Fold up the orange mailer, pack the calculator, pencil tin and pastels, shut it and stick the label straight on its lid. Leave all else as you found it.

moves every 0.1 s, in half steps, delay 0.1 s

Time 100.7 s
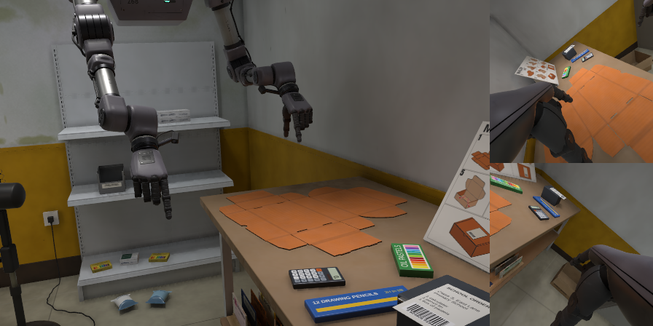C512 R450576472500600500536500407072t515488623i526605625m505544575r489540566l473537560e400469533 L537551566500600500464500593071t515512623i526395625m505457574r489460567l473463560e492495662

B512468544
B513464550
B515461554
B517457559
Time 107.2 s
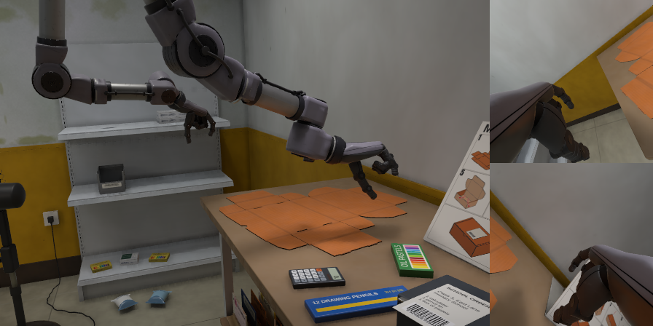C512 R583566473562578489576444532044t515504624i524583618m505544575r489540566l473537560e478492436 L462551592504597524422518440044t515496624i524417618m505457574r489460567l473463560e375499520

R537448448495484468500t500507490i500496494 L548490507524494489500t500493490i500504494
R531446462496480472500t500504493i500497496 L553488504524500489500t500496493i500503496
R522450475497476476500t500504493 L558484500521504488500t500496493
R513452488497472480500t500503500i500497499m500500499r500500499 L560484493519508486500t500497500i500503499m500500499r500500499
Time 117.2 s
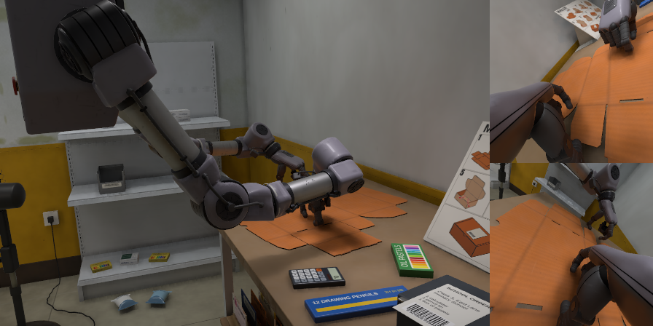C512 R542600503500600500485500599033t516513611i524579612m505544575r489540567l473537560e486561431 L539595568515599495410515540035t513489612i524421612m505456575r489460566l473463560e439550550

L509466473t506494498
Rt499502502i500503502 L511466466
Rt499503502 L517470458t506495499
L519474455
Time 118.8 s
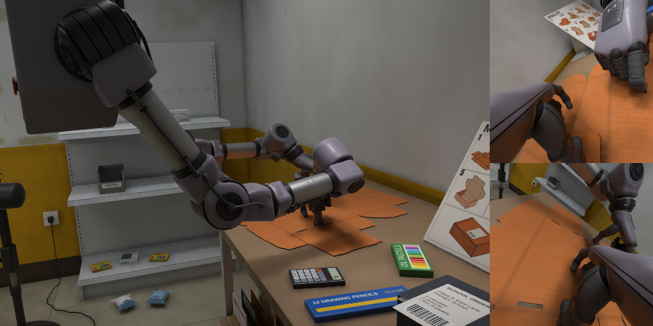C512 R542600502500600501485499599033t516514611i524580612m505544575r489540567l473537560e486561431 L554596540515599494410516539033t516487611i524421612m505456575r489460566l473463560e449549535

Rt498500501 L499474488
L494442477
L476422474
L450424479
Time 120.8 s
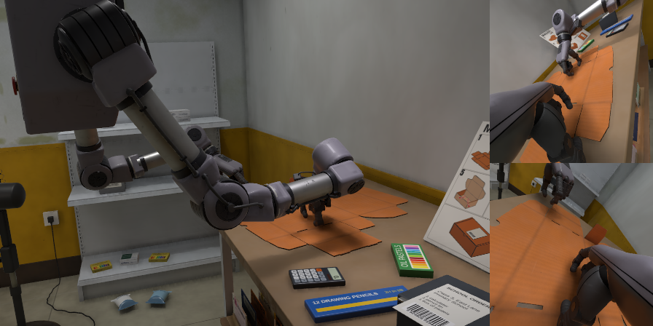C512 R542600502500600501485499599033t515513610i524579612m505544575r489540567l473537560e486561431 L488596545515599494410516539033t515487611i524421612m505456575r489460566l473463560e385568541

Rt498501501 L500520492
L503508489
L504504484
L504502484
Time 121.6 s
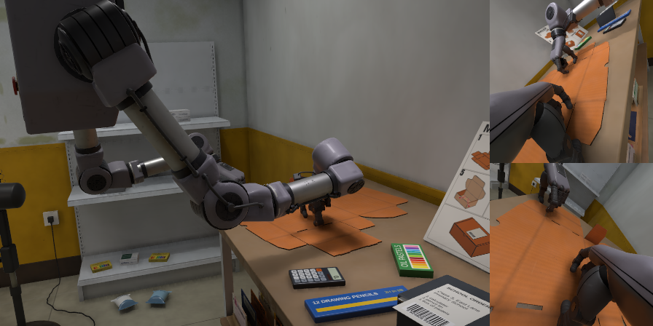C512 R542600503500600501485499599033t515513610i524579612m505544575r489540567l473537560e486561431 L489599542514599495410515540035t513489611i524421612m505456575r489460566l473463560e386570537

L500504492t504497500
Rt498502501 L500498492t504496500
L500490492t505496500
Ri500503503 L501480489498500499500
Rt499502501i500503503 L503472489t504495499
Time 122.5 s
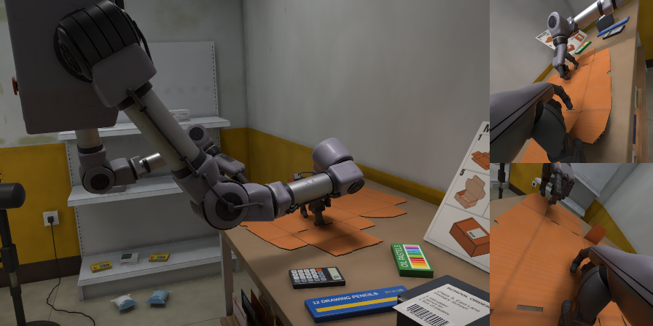C512 R542600503500600501485499599032t514513610i524578612m505544575r489540567l473537560e486561431 L490590539514599495411515542035t515489612i524421612m505456575r489460566l473463560e389569538

Rt501502501 L520466461498504499500t503493497
Ri500506503 L521472457t502495499
L524484452498504501500t501496500
L525494447498504501500
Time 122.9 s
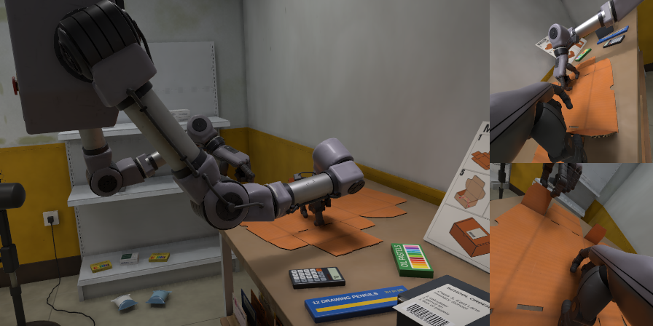C512 R542600502500600501484499599032t514514610i524579612m505544575r489540567l473537560e486561431 L495584531514599493412515545029t518483609i524421612m505456575r489460566l473463560e397571532

Rt502501501i501506503 L525504447500504500500t499499501
Rt502501502 L521516448500504500500t499501501
L519526451500506500500t499502502
Rt502500502 L519532455500506500500t499502501
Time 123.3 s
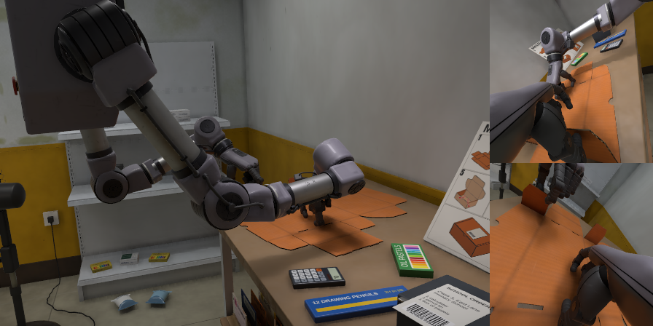C512 R542600502500600501484499599032t515515610i524579612m505544575r489540567l473537560e486561431 L500586521514599493413515547030t517483610i524421612m505456575r489460566l473463560e402573522

L516536462500504500500t499502501
Ri500505504 L512538468500504500500t499502501
L506534476500504500500
Rt503499502 L504528484t499501500
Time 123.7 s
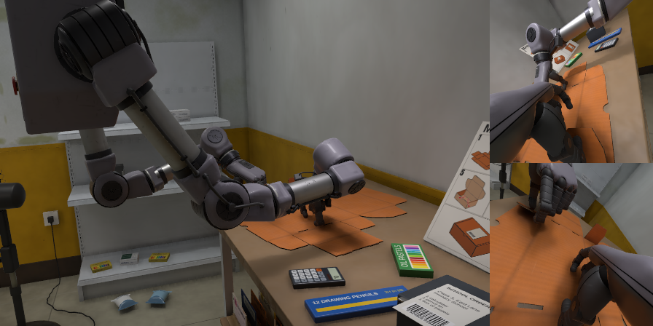C512 R542600502500600501484499599032t515515611i524579612m505544575r489540567l473537560e486561431 L504594513513599492415515551033t516486612i524421612m505456575r489460566l473463560e406573509

Rt503499501 L500520492499502498500
Rt503499501 L501508496t500501500
Ri501506503 L506478492
R494518493t502499501 L518448491501502502500
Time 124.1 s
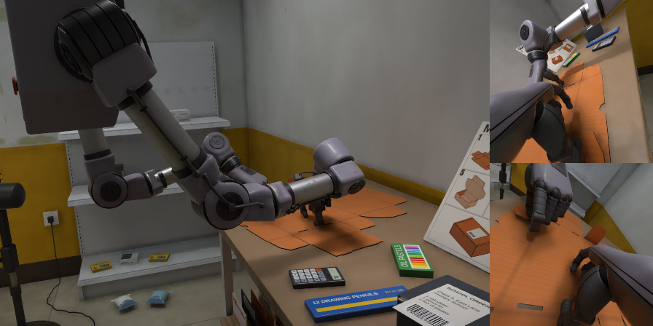C512 R542600502500600502484498599032t515514610i524579612m505544575r489540567l473537560e486561431 L505595512514599492416516551034t515487612i524421612m505456575r489460566l473463560e407573508

R510486483496506501500t502499501 L536442502504508507500t500500499
R528450475496512501500t501498501i500506503 L551456519508516512500
R559432475501518498500t499499500i500501500 L564478530511522516500
R583442479508520498500i500496498 L570496536513524515500
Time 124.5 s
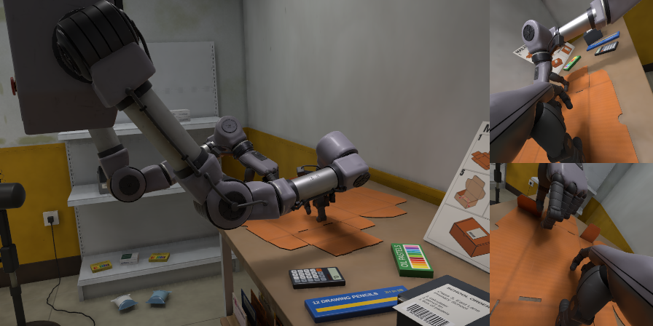C512 R547592498500600501491499600036t517513612i524585615m505544575r489540567l473537560e491559428 L515586515506600496421507560033t515487611i524421612m505456575r489460566l473463560e424568513

R598472479512522499500i499495497 L562532528510522512500
R603496481515524500500t499500500 L549560518505518505500
R603512483515526500500 L533568507502514501500
R598518487516524498500 L522556504500510500500
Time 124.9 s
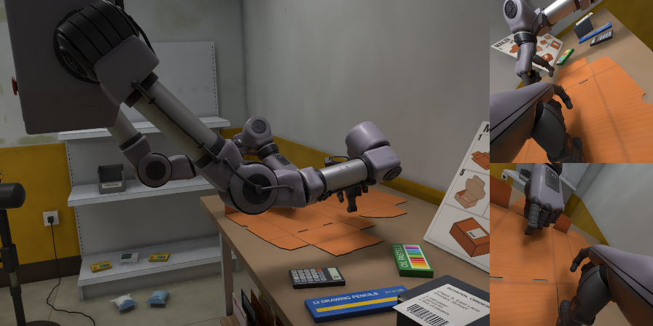C512 R568589495500599510508490599034t516513611i524580612m505544575r489540567l473537560e503550425 L525595519500600500430500571033t515487611i524421612m505456575r489460566l473463560e436562520

R571534493512516497500 L509540502
R535550498506508498500 L498530501
R509552502 L492524500
R499538504 L490524501
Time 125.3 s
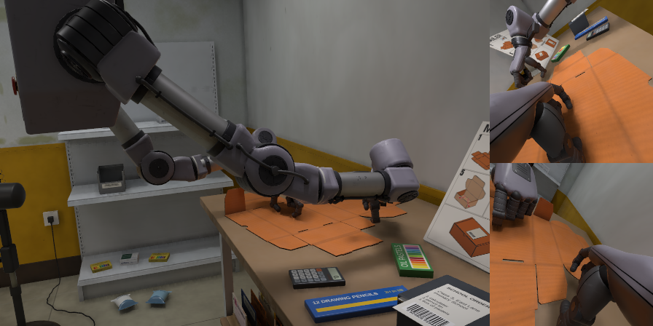C512 R579596494501599516516484598034t516513611i524580612m505544575r489540567l473537560e508545426 L527600519500600500431501572033t515487610i524420611m505456575r489460566l473463560e436562521

R494522508 L489524499t500500501
R491510511 L489524499t500500502i500501502
R489504513
R489504513
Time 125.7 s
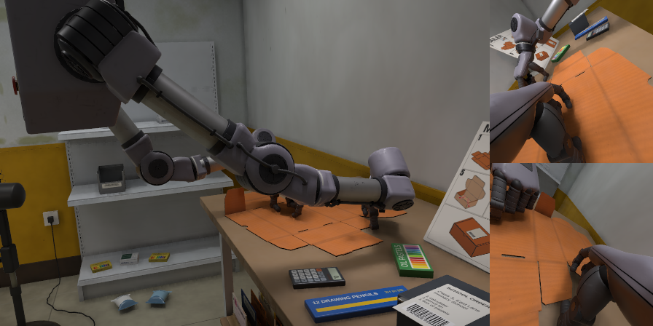C512 R578599497502599516516484597034t515513611i524580612m505544575r489540567l473537560e507545428 L527600519501600499431501572033t515487610i524420611m505456575r489460566l473463560e436562521

R490504509 Lt500500503
R491504505500500500500t501502500 Li500501503
Rt501502499
Rt502503499
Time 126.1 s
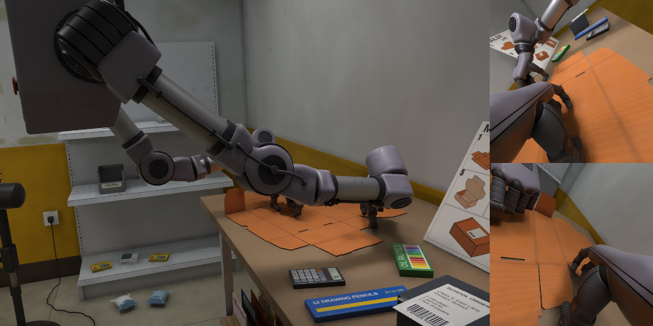C512 R578599497503599515515485598035t514512611i524580612m505544575r489540567l473537560e507546428 L527600519501600499431501572033t515487610i524421612m505456575r489460566l473463560e436562521

R493506504
R491504507 Lt501499503
hold
R491498507t503503499
R491490507 Li500499502
R490480509
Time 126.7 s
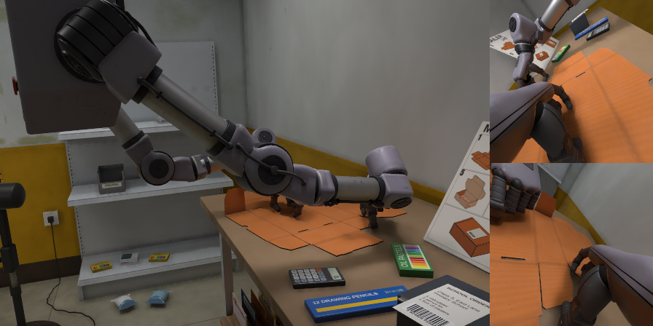C512 R578599497503599515515485598034t514512611i524580612m505544575r489540567l473537560e507546428 L527600519501600500431501572033t515487611i524421612m505456575r489460566l473463560e436562521

R488476510t504504499
R487472514 Lt500498503
R484470517 Li500498502
R482468524t505504498
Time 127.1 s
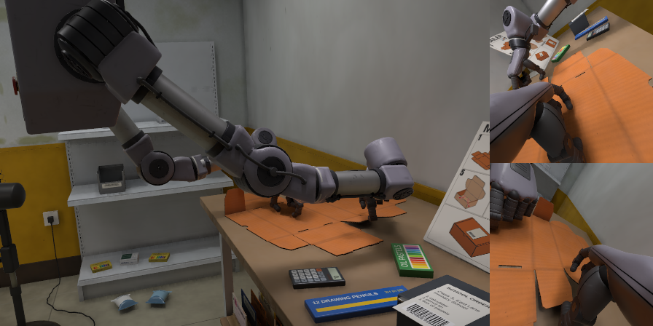C512 R577593498503599515515485598034t514512611i524580612m505544575r489540567l473537560e506546428 L527600519501600500431501572033t516488611i524421612m505456575r489460566l473463560e436562521

R478468527
R475470536t505504499
R472474539 Lt500497502
R469484546 Lt500498502
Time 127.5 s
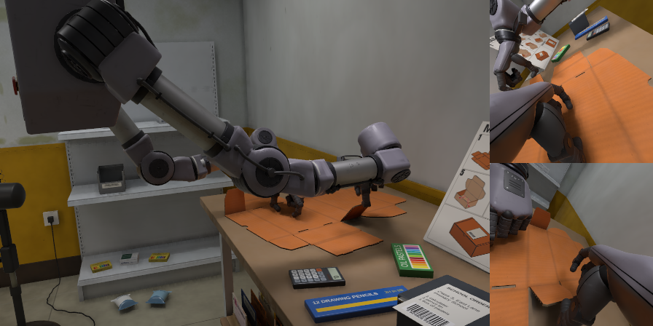C512 R574585504503599515515485598032t517515610i524580612m505544575r489540567l473537560e505547431 L527600520501600500431500572033t516487611i524421612m505456575r489460566l473463560e436562521

R468496548 Li500498501
R468506548t501501501
R469516546t500500501
R471528544t499499501
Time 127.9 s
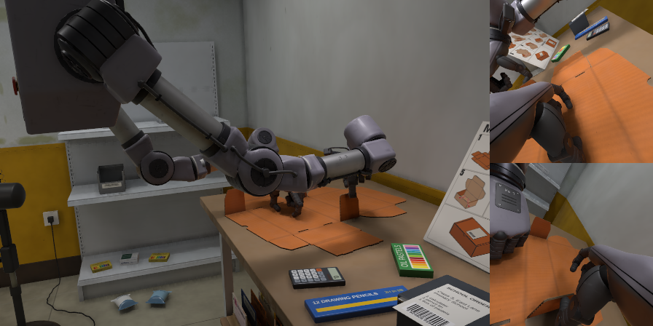C512 R568584514502599515515485598031t518516610i524580612m505544575r489540567l473537560e502548438 L527600520501600500431501572033t516486611i524420612m505456575r489460566l473463560e436562521

R474534541
R477538536t499499501 Li500500502
R481536530t498499501
R485534521
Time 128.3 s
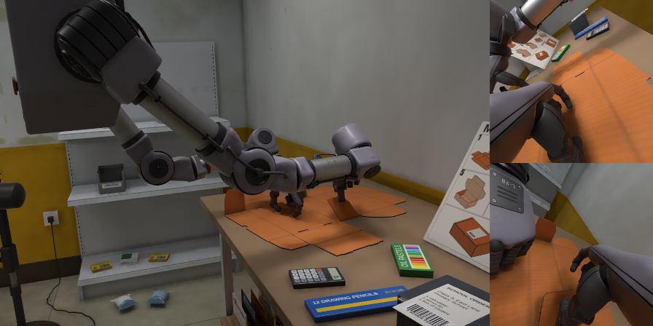C512 R564590522502599515516485598032t517515611i524580612m505544575r489540567l473537560e500548442 L527600520501600500431500572033t516486611i524420612m505456575r489460566l473463560e436562521

R489528511 Lt500500502
R491522507t499499500
R493510504
R487476506
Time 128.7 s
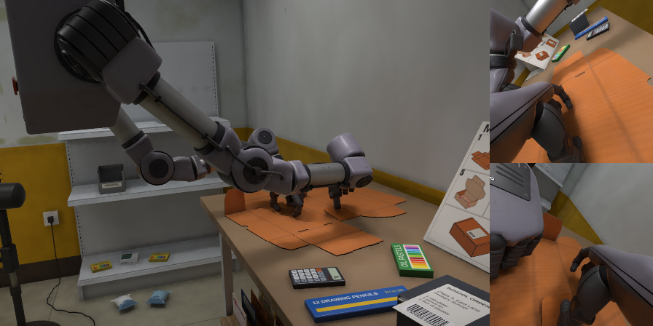C512 R562596526502599515516485598033t515513612i524580612m505544575r489540567l473537560e499547444 L527600520501600500431501572033t516486611i524420612m505456575r489460566l473463560e436562521

R477442506t500500499
R465422493
R455422471 Lt499499501
R453438443
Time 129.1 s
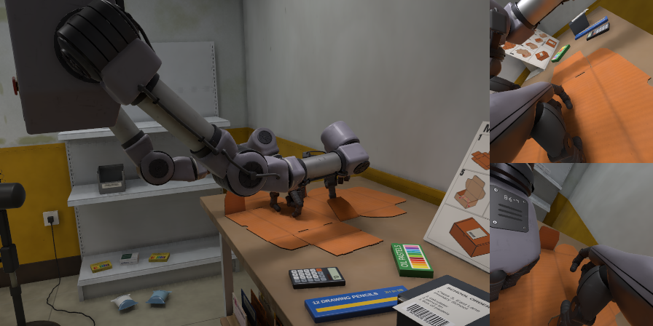C512 R557584526503599516516484597034t515513611i524580612m505544575r489540567l473537560e493552443 L527600520501600500431501572033t516486611i524420612m505456575r489460566l473463560e436562521

R457458421
R462478403 Li500500502
R467492397
R469504397 Lt499500502
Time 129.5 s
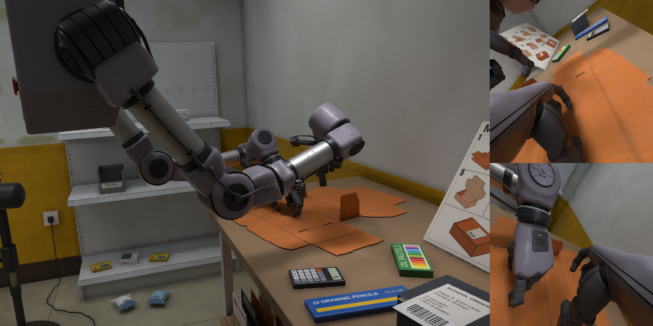C512 R549575509503599516516484597034t515513611i524580612m505544575r489540567l473537560e488561429 L527600520501600499431501572033t515487611i524420612m505456575r489460566l473463560e436562521

R466512395
R461522399
R457528406
R453534405
